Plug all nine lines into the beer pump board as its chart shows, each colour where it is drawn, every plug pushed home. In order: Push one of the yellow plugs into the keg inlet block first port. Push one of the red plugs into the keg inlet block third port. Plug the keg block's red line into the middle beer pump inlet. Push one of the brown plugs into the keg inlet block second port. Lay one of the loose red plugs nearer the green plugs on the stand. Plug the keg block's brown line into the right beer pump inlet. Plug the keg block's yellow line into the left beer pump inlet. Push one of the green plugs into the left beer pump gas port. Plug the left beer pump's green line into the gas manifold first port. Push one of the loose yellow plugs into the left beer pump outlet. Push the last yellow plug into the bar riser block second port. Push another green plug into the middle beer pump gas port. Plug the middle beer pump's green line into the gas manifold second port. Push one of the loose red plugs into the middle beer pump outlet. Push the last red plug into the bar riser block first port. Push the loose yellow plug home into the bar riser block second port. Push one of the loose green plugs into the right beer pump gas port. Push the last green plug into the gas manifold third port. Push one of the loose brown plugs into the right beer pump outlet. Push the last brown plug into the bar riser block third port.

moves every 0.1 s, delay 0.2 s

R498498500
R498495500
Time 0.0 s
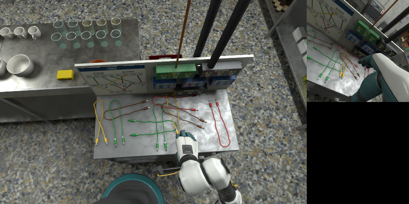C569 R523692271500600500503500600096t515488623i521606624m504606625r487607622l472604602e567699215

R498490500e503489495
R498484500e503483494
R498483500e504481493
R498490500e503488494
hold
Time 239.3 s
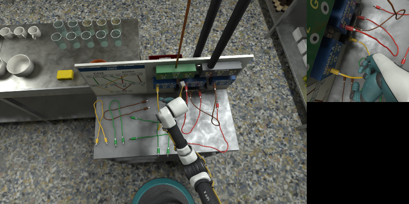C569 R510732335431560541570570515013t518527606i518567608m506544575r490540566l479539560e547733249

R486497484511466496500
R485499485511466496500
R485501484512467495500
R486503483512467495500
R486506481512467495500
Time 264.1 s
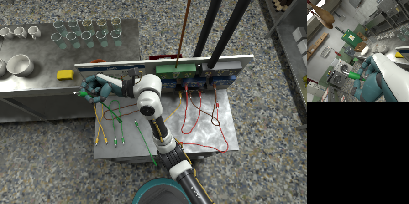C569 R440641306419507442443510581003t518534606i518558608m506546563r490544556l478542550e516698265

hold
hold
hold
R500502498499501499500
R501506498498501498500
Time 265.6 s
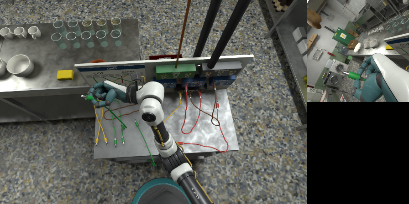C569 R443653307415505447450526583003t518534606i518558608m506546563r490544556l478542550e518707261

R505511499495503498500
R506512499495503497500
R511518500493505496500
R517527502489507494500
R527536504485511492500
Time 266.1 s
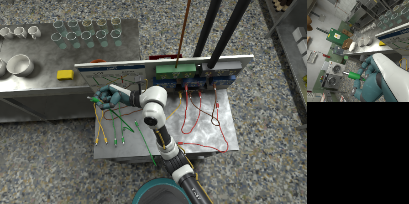C569 R446660307413504452456535583003t518534606i518558608m506546563r490544556l478542550e521712260

R535542506482514490500
R544544508481516489500
R551543509481517488500t501512494i503487492m500499500
R555542509481519488500t501515492i503485490l501500501
R554542508482519488500t502517491i504483489
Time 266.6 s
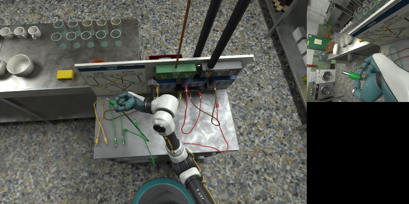C569 R462679312405507470481562576003t517534606i518558608m506546563r490544556l478542550e538723257

R550545508484518487500t503519489i504481487
R547547509486517485500t503521488i504480486
R544549509488516484500t504522487i505479485
R544549510490515484500
R544550512491515484500
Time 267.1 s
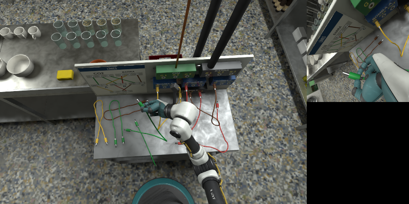C569 R487702318403524496518581556002t517534606i519558607m506545563r490544556l478542551e560728254

R545549516492516484500t503520488i504480486
R542547521492519485500t503521488
R538545527492522485500t504522487i505479485
R527543533492524487500
R515539538494524490500
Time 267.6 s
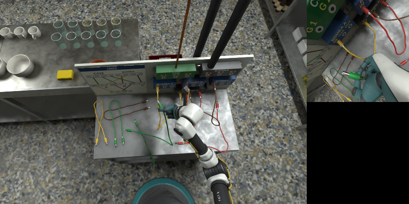C569 R509728327414548517551579534002t517534606i519558607m506545563r490544556l478542551e567730250

R500533538495520492500
R490526535496515493500
R485517529497509495500
R487511523499505497500
R492504514
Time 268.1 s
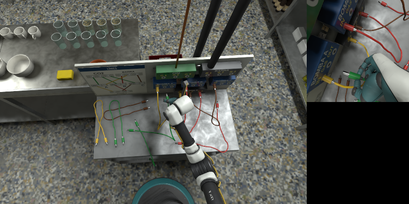C569 R514746346431563536569572507002t517534606i518558607m506545563r490544556l478542551e548728255

R496500505
Rt503520488i504480486
Rt503516492i504484490m500501499r499500499l500500499
Rt502512495i502488493m500501498r499500498
Rt502510496i502489494m500500499
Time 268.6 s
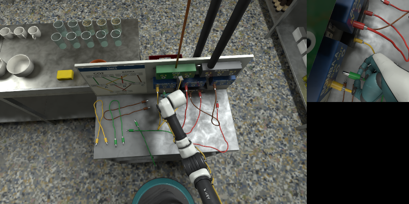C569 R511748351433564538571571505002t517534606i519558607m506545563r490544556l478542551e544725256

hold
Rt502510495m500500501r500500501
hold
hold
hold
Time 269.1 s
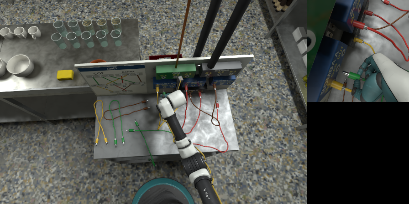C569 R511748351433564538570571505003t517533606i518558608m506545562r489543555l478542550e544725256

hold
hold
hold
hold
hold
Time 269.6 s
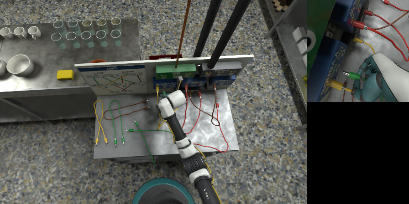C569 R511748351433564538570571505003t517533606i518558608m506546562r490544556l478542550e544725256

hold
hold
hold
hold
hold
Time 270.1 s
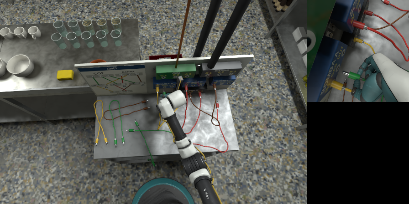C569 R511748351433564538570571505003t517533606i518558608m506546562r490544556l478542550e544725256

hold
hold
hold
hold
hold
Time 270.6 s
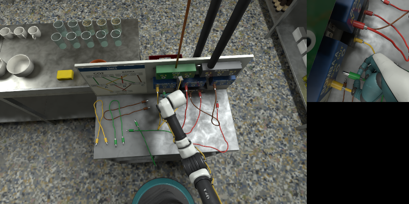C569 R511748351433564538570571505003t517533606i518558608m506546562r490544556l478542550e544725256

hold
hold
hold
hold
hold
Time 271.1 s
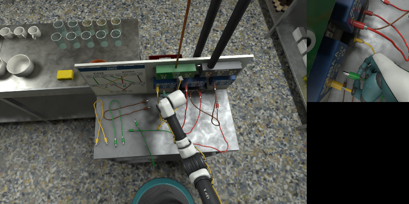C569 R511748351433564538570571505003t517533606i518558608m506546562r490544556l478542550e544725256

hold
hold
hold
hold
hold
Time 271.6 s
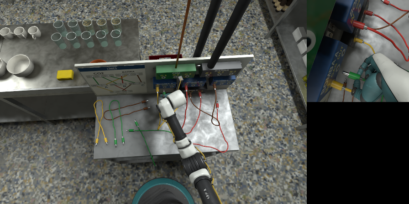C569 R511748351433564538570571505003t517533606i518558608m506546562r490544556l478542550e544725256

hold
hold
hold
hold
hold
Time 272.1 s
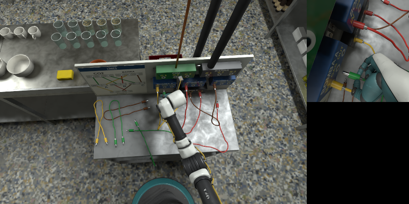C569 R511748351433564538570571505003t517533606i518558608m506546562r490544556l478542550e544725256

hold
hold
hold
R500498504500505500500
R500498509499509500500
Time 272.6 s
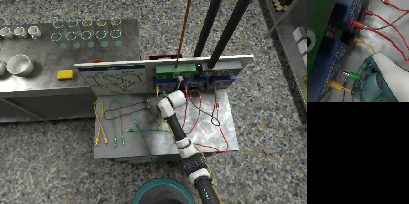C569 R511748351433564538570571505003t517533606i518558608m506546562r490544556l478542550e544725256

R500498508
R500498504500504499500
R500498501
R500497501
R500497502
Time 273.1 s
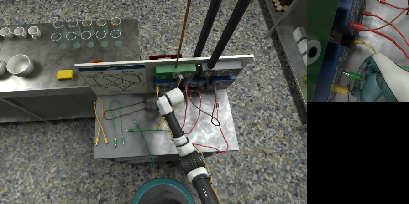C569 R511749355437565543571570498003t517533606i518558608m506546562r490544556l478542550e541723258

R500498503
hold
hold
R500498499
hold
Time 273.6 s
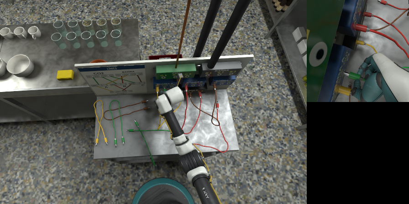C569 R511748356437565543571570498003t517534606i518558608m506546562r490544556l478542550e540722259

hold
R500496500
R501495501500501500500
R500495503
R500496505500502500500t502513493i503487492l500500501
R499496507500502500500t503515492i503485491
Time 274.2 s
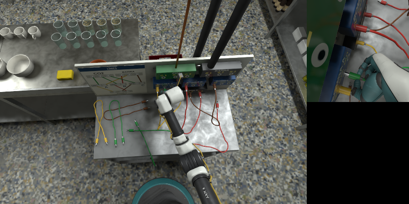C569 R512748356438565544571570497003t517534606i518558608m506546562r490544556l478542550e540721260

R498496509499503500500t504517491i504483489
R497496510498503500500t504519489i504481487
R498494511498503500500t505521488i505480486l501500500
R498494513498502500500t505522487i505479485
R498494515499502500500i504479486
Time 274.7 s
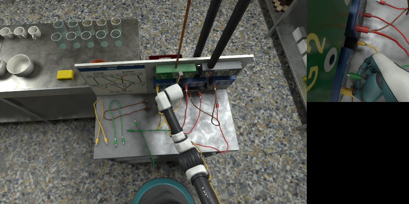C569 R511748359440566545571570492002t515534605i518558607m506546562r489544556l478542551e537716263

R498495514i505479486
R498495510501500500500
R498496504502498500500
R499497498503497500500
R499497497
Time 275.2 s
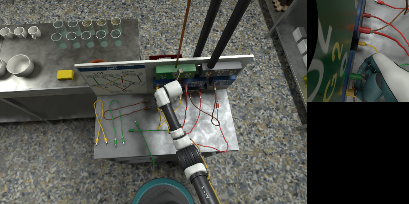C569 R512747361441567544571570489002t513535605i518559607m506546562r489544556l478542551e536714264

R499497497502498500500
hold
hold
hold
Rt503512494i503488494
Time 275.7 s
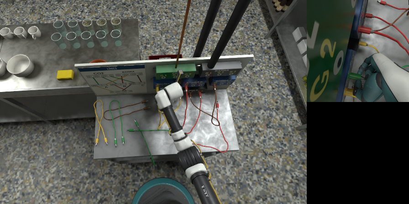C569 R512747360439566545571570494002t515535605i518558607m506546562r489544556l478542551e538717263

Rt499500500i500499500
Rt499498500i498501500
Rt499495501i496503499
Rt501492501i499506499m500499503r500499502l500499501
Rt502494501i499506499m500498507r500498506l501497503
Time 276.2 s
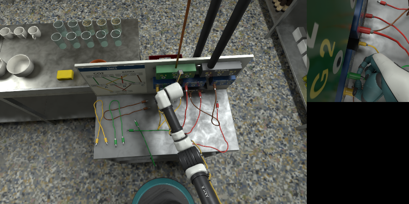C569 R512747360439566545571570494006t514532606i518562608m506546562r489544556l478542551e538717263

Rt502498500m500498507r500499504l500499504
Ri499501500m500499507r501497504l500499503
R505494495m500500505r500499504l501499505
R514486489500501500500t501500500m500500504r500498503
R521476480500502501500r500500502l501500504
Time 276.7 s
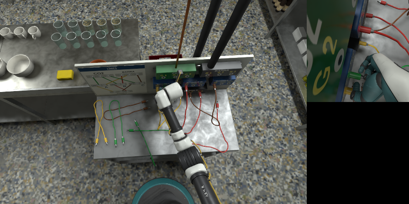C569 R512747360439566545571570494013t517527606i517567607m506543572r490540563l478539556e538717262

R525468469501501501500r500500502
R521467459502499501500l500500501
R513474449504496501500
R506486446507490500500
R503500449509481497500
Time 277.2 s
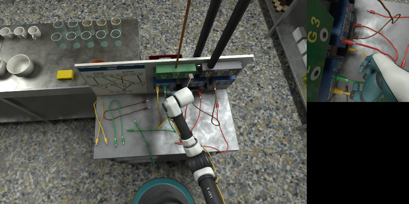C569 R522734345438563547570571496013t517527607i517567608m506543574r490540566l479539560e553726256

R502511457511474494500
R502518465511470491500
R501520471510469490500
R500520472508469489500
R499519470507469488500
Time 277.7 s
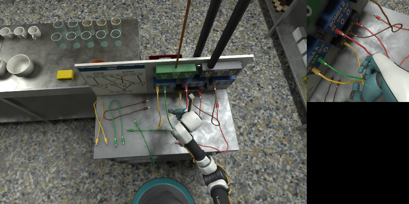C569 R523739325429564530570561536013t517527607i517567608m506543574r490540566l479539560e572736240

R498518465505469487500
R499515459503471487500
R501512453500473486500
R505510451499476486500
R509510454499479487500
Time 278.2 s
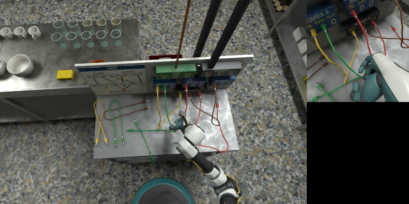C569 R524749303438579498552542574013t517527607i517567608m506543574r490540566l479539560e583738229

R512511461500483490500
R513511468501486492500
R510508477502489494500
R504503488
hold
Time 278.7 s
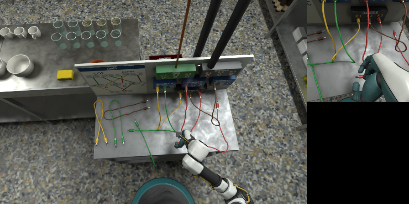C569 R530754287452587486539535585013t517527607i517567608m506543574r490540566l479539560e595737218

hold
hold
hold
hold
R497500500
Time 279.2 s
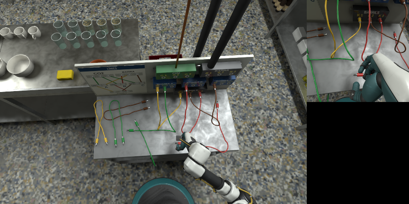C569 R530754286453587486537534586013t517527607i517567608m506543574r490540566l479539560e596736218

hold
R497500500
hold
hold
B501501499
B505506496
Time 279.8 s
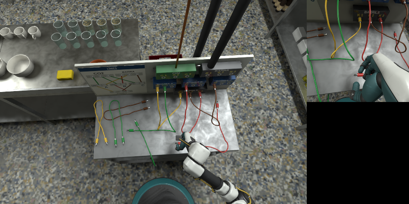C569 R530755287453587486538534586013t517527607i517567608m506543574r490540566l479539560e594737217

B510514492
B516522487
B522529482
B527536478
B532542475
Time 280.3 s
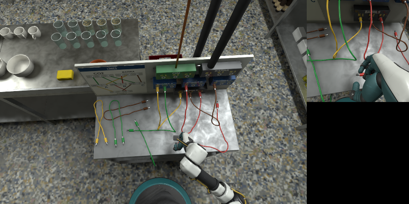C569 R524755286452587488541534585013t517527607i517567608m506543574r490540566l479539560e583738215

B536547472
B539550470
B541554468
B543556466
B543556466
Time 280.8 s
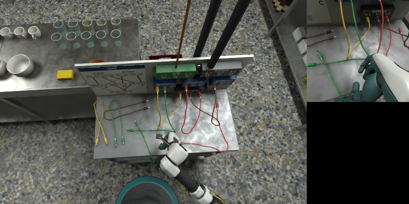C569 R505755288452587493549534580013t517527607i517567608m506543574r490540566l479539560e558738211

B543555466
B542554467
B540552469
B537548471
B532542474
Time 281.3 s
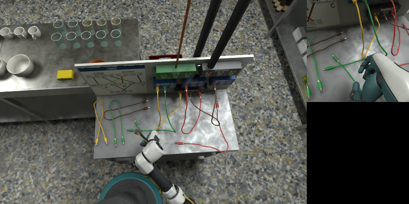C569 R482755293451587498559534573013t517527607i517567608m506543574r490540566l479539560e527737209

B528537478
B523531482
B518525485
B512516490
B507508495
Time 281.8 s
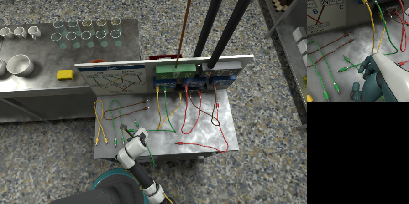C569 R469755297451587502564534568013t517527607i517567608m506543574r490540566l479539560e507737210

hold
hold
hold
hold
hold
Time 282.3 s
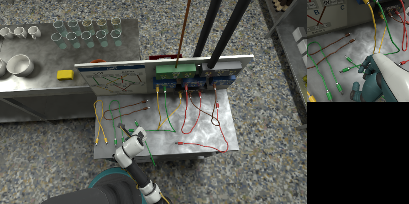C569 R468755297451587503565534568013t517527607i517567608m506543574r490540566l479539560e505737210

hold
hold
hold
hold
hold
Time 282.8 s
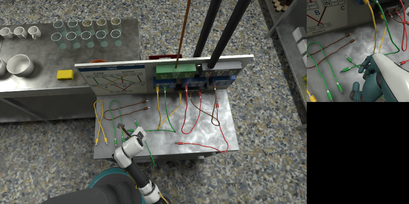C569 R467755297451587503565534568013t517527607i517567608m506543574r490540566l479539560e504737210

R498500501500499500500
R499504506502494498500
R500509512504487496500
R500520519506481494500
R500528522508477493500
